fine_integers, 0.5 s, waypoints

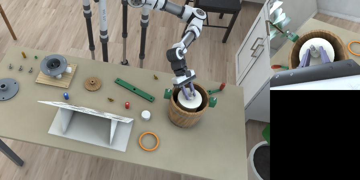R 822 -20 196, 75 5 -66, 6 -100 0, 31. Base. Camera 1238 -642 1278, -45 31 -84, 51 86 4
82205,-1953,19566,-28396,-914,-12743,3094,0,0,0

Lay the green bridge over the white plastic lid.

81697,-1917,20163,-28380,-900,-12740,4994,0,15,2
